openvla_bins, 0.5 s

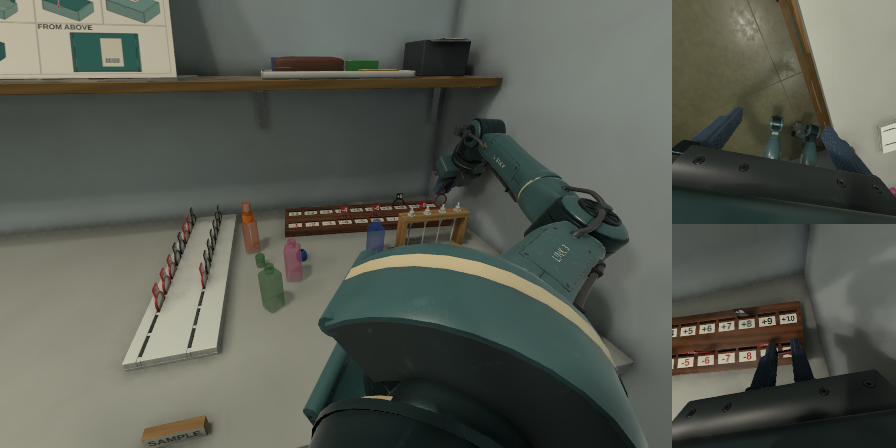R 291 -96 787, -10 44 89, 97 -15 18, 19. L -518 166 32, 0 87 49, 39 -45 80, 110. Base. Head -67 29. Camera 407, 0 -87 -49

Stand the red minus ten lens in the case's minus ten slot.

130 138 150 128 141 136 38 128 128 128 128 128 128 255 128 128 128 128 128
